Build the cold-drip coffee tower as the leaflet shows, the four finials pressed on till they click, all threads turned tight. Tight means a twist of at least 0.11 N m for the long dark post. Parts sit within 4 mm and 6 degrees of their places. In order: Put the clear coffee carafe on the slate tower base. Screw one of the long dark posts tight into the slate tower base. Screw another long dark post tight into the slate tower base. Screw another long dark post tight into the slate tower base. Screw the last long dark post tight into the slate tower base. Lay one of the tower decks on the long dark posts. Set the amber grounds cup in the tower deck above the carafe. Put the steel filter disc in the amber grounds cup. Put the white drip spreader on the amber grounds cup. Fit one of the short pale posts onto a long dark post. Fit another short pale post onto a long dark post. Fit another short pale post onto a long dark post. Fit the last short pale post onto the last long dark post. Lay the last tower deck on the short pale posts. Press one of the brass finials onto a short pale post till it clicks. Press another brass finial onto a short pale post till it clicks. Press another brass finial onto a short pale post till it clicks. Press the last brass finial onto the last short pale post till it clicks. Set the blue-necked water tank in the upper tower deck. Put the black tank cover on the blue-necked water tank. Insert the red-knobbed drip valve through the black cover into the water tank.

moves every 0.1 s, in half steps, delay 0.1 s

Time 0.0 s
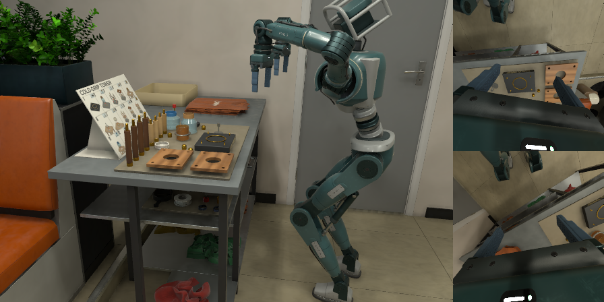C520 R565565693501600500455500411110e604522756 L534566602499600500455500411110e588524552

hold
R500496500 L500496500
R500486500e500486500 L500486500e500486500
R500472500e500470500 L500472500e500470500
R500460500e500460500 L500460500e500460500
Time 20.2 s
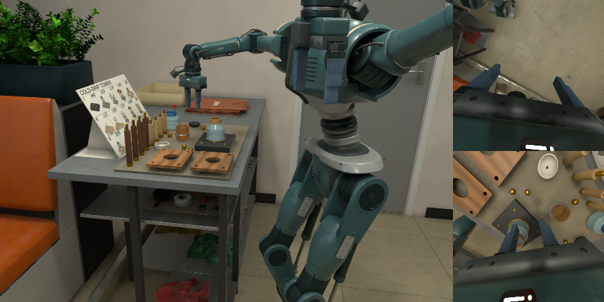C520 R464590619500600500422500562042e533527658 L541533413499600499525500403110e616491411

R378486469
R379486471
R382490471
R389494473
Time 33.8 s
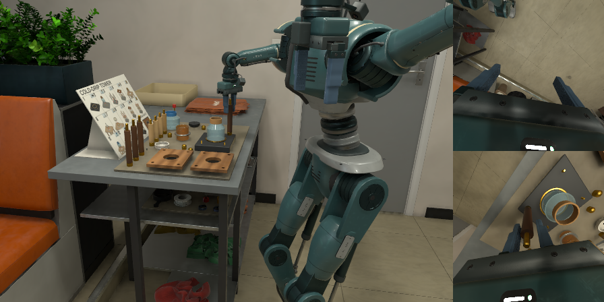C520 R504598641500600502440501420031e576532661 L541533413499600499525500403110e616491411

R500500500499434498500e500500500
R500500500500484500469
R500500500500542500500
R500500500500590500500e500506500
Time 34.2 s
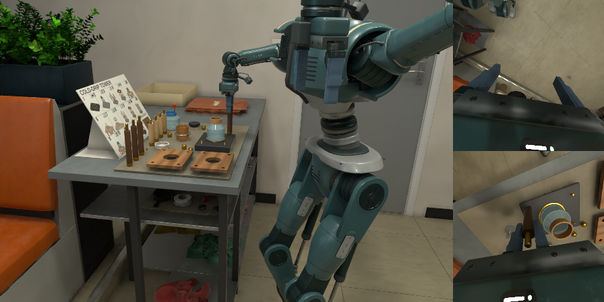C520 R505598641500600501470501405021e577531661 L541533413499600499525500403110e616491411

R500500500500612500500
R499500498500614500500e497510500
R499500498501614502500
R498500497501614502500e500510500
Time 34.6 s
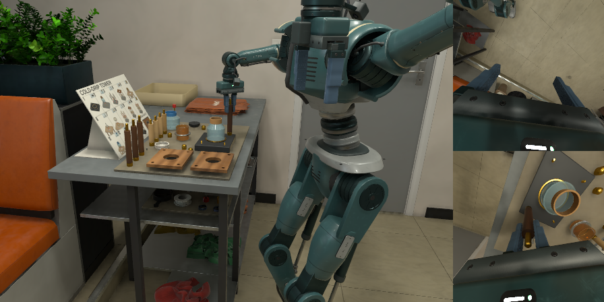C520 R505598641501600501409501458021e577533661 L541533413499600499525500403110e616491411

R498500497501614502500
R498500497501612502500e499514498
R495500497501614502500
R495500497501614502500e497510500
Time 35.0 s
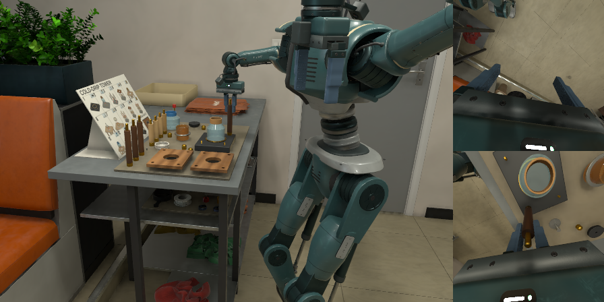C520 R505598641501600501415501553021e577535660 L541533413499600499525500403110e615491411

R495500497501612502500e499514498
R493500498501612502500
R493500498501614502500e499514498
R493500498501614502500
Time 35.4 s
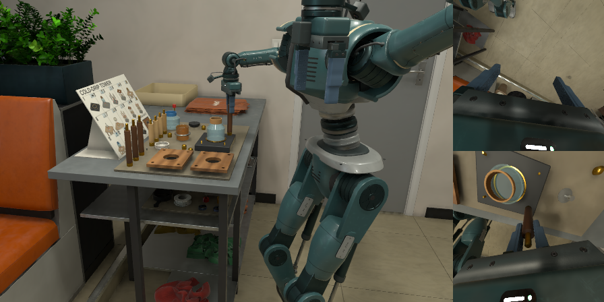C520 R505598641502600501474500597021e577537660 L541533413499600499525500403110e616491411

R492500499501614502500e499514498
R492500499501612502500
R492500499501612502500e500516497
R493500501501614502500
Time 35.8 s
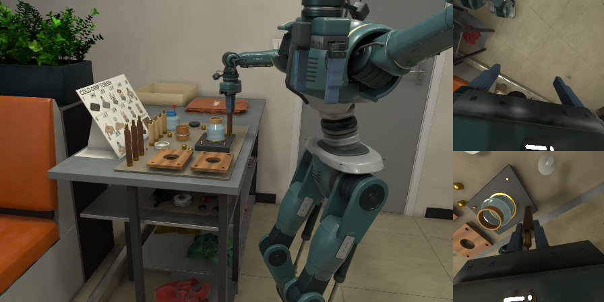C520 R505598641502600500557499582021e578540659 L541533413499600499525500403110e616492411

R493500501501614502500e500514497
R493500501501614502500e499520496
R494500502501614502500e501522494
R494500502501616502500
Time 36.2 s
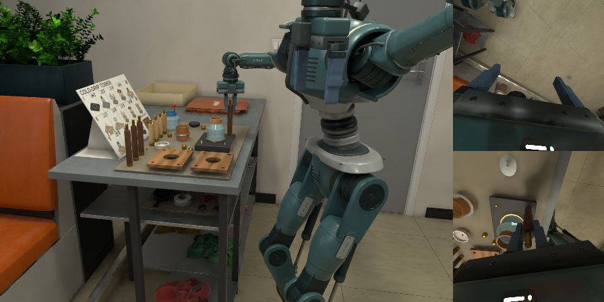C520 R505598641500600499600500509021e578544658 L541533413499600499525500403110e616492411

R494500502503614500500e500516497
R496500501503604500500
R496500501501566502500e498512497
R497500500500524500500
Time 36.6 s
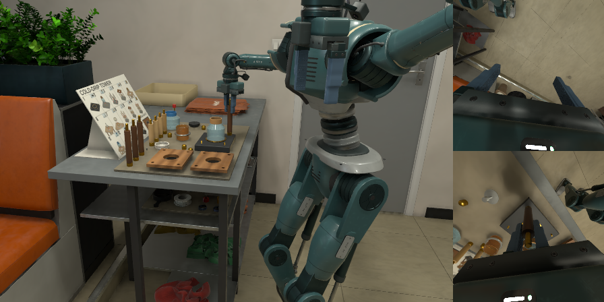C520 R505598641500600500576500435021e578547657 L541533413499600499525500403110e616491411

hold
hold
R498500501500496500510
R498500501501486502500
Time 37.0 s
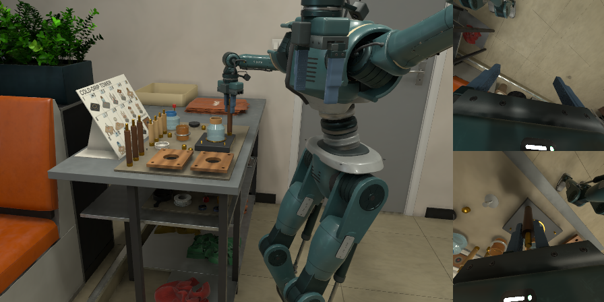C520 R505598641500600500573500431022e579548657 L541533413499600499525500403110e616492411

R498500501503448500500e497490502
R500500500502408499500e498488504
R500500500500390500500
R500500500500388500500e501484504
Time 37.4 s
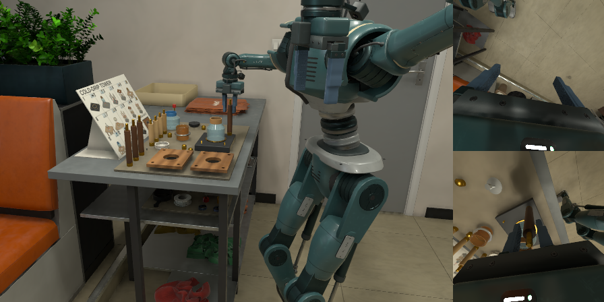C520 R504598641500600500596500473031e578546658 L541533413499600499525500403110e616491411

R500500500501386502500
R500500500501386502500e500486503
R500500500500388500500
R500500500500388500500e500488503
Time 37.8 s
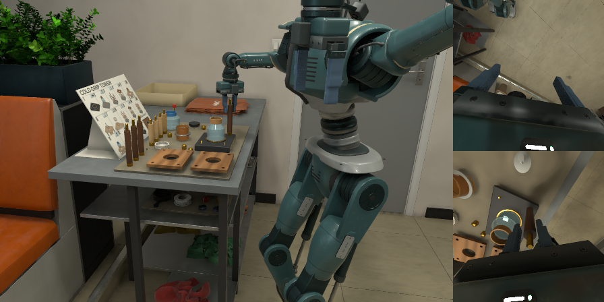C520 R504598641499600500582500557031e578542659 L541533413499600499525500403110e616491411

R500500500501388502500
R500500500501386502500e501492502
R500500500500386500500
R500500500500388500500e497488502
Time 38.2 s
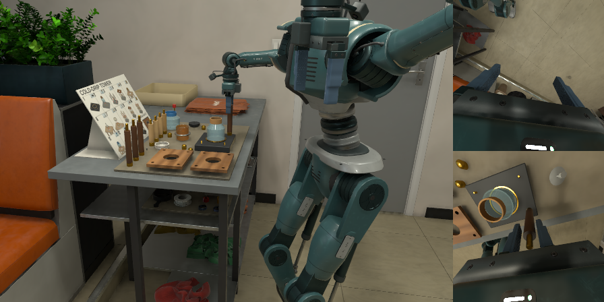C520 R504598641500600500499500600031e578538660 L541533413499600499525500403110e616492411

R500500500501388502500
R501500502501386502500e498490501
R500500500500386500500
R500500500500388500500e496494501
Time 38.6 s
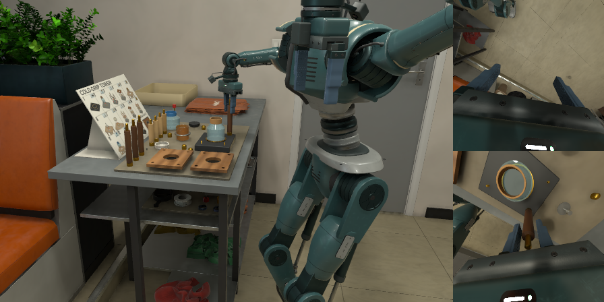C520 R504599641500600500431500572031e578536660 L541533413499600499525500403110e616492411

R500500500500388500500
R501500502500386500500e498492501
R500500500501386502500
R500500500501386502500e498490501
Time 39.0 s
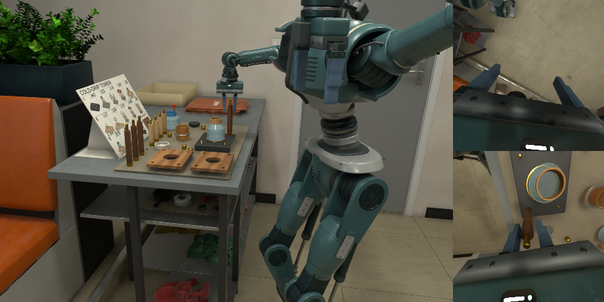C520 R504598641500600500400500494031e577534660 L541533413499600499525500403110e616491411

R500500500500386500500e498496501
R500498500500388500500
R501498502501388502500e500490500
R500500500501394502479
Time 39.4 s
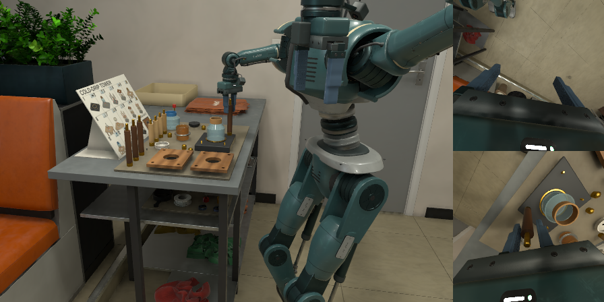C520 R504598641500600500440500420031e577532661 L541533413499600499525500403110e616492411

R500500500502434499500
R500500500502482499474e497504500
R500500500500542500500
R499500498500592500500e500508500
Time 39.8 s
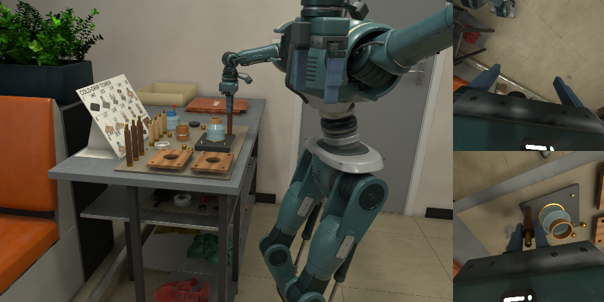C520 R505598641500600501470501404021e577531661 L541533413499600499525500403110e616491411

R499500498500610500500
R499500498498614501500e500514497
R498500497498616501500
R498500497498614501500e502508499
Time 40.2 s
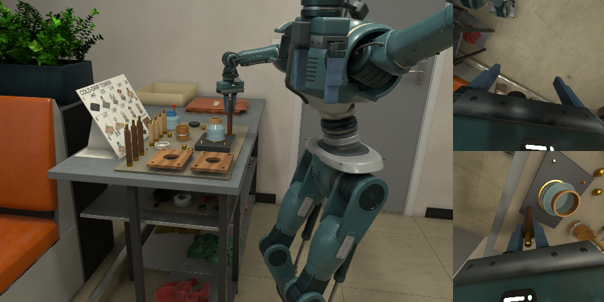C520 R505598641501600501409501458021e577533660 L541533413499600499525500403110e616491411

R498500497497614500500e502512499
R496500495498614501500e502512499
R496500495498614501500e503516498
R495500497498614501500
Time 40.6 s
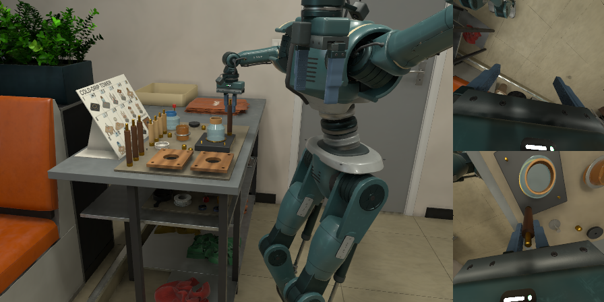C520 R505598641501600500409500542021e577535660 L541533413499600499525500403110e615492411

R495500497498612501500e502508499
R492500496498614501500e502514499
R492500496498616501500e502514499
R493500498498614501500e500514497
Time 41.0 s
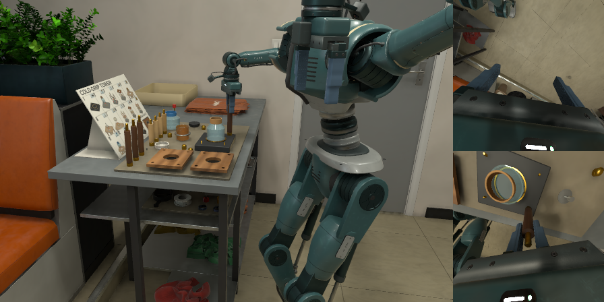C520 R505598641500600500474500597021e578537660 L542533413499600499525500403110e616491411

R492500499498612501500
R492500499498614501500e499512498
R492500499498614501500e500520497
R492500499498614501500
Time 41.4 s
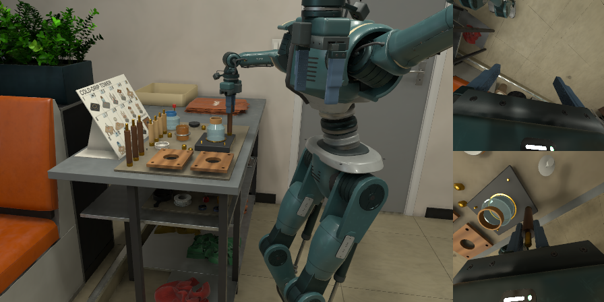C520 R505598641500600500557500582021e578540659 L541533413499600499525500403110e616491411

R493500501498614501500e500516497
R493500501498614501500
R493500501498614501500e499518496
R493500501498614501500e501522494
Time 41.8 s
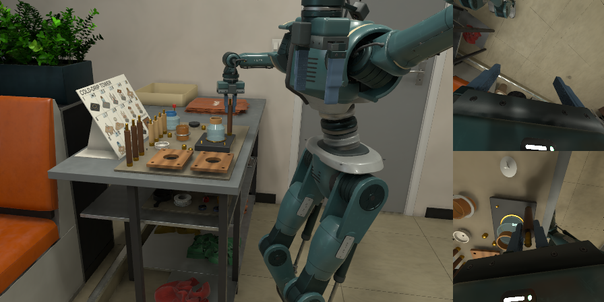C520 R505598641500600501600500509021e578543659 L541533413499600499525500403110e616492411

R496500501498614501500
R496500501498606501500e501520494
R496500501498566501500
hold
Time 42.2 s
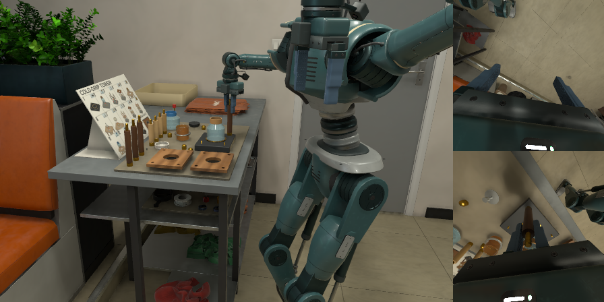C520 R505598641500600501576500435021e578547658 L541533413499600499525500403110e616491411

hold
hold
R497500500498498501510
R497500500498488501500
R497500500498450501500e501494502
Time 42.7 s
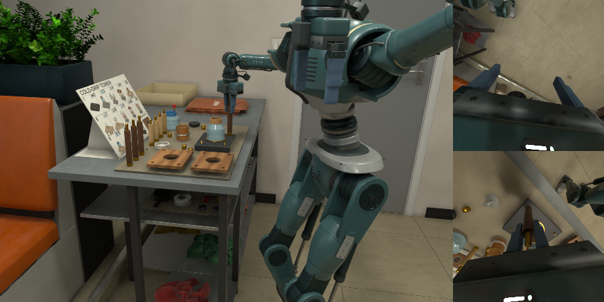C520 R504598641500600501574500433027e578547657 L541533413499600499525500403110e616491411

R500500500500408500500
R500500500500390500500e499482506
R500500500500388500500e500490503
R500500500500386500500
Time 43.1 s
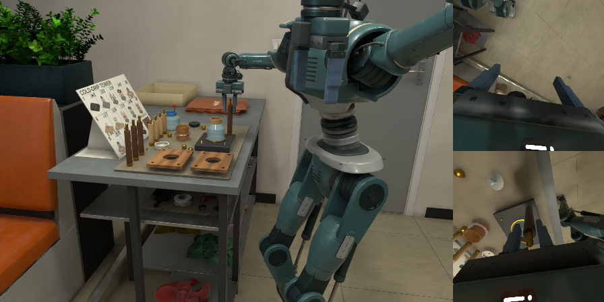C520 R504598641500600500599500484031e578544658 L541533413499600499525500403110e616491411

R500500500500388500500e501486504
R501500502500388500500
R501500502500386500500e500488503
R500500500500386500500
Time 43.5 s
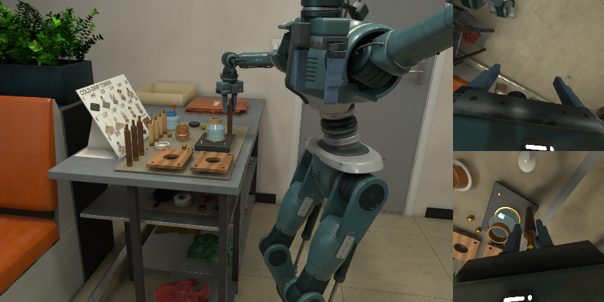C520 R504598641501600500576499565031e577541659 L541533413499600499525500403110e616492411

R500500500500388500500e500488503
R500500500500388500500
R500500500500388500500e498492501
R500500500500386500500
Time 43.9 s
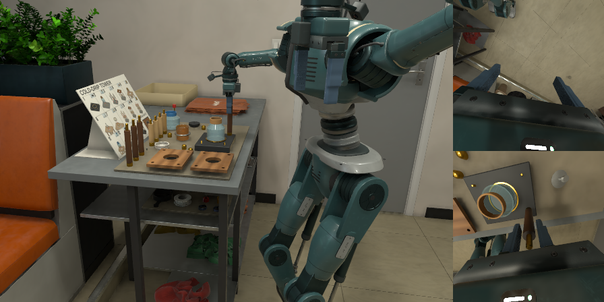C520 R504599641501600501500499600031e577538660 L541533413499600499525500403110e616491411

R500500500499388498500e497490502
R500498500499388498500
R500498500500388500500e501490502
R500500500500386500500
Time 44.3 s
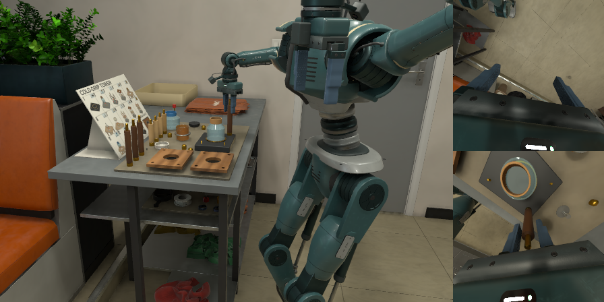C520 R504598641501600501424501564031e576535660 L541533413499600499525500403110e616492411

R501502502500386500500e500494500
R501500502500388500500
R500500500500388500500e500494500
R500500500500388500500
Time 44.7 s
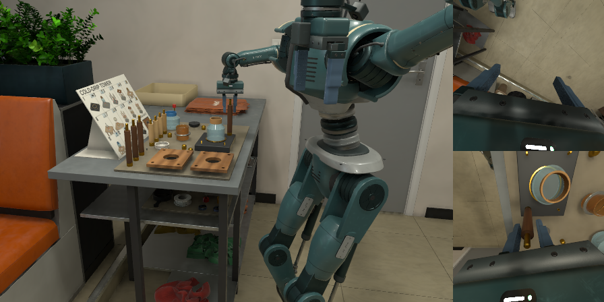C520 R505598641500600502404501473031e577533661 L541533413499600499525500403110e616491411

R500500500499388498500e498492501
R500500500499388498500
R498500501500394500479e500496500
R498500501501434502500
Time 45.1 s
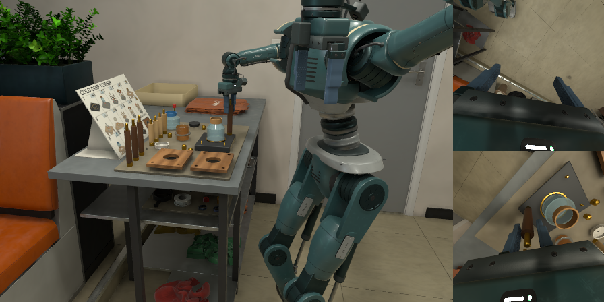C520 R504599641500600501449501414031e576531661 L541533413499600499525500403110e616492411

R500500500500484500475
R500500500500544500500
R500500500500592500500e500504500
R500500500500612500500e499514498
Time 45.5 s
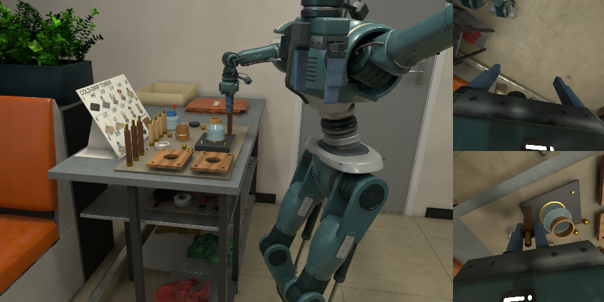C520 R504598641500600501462501408021e577531661 L541533413499600499525500403110e616491411

R499500498500616500500
R499500498500614500500e497508500
R499500496500614500500
R498500497500614500500e497510500
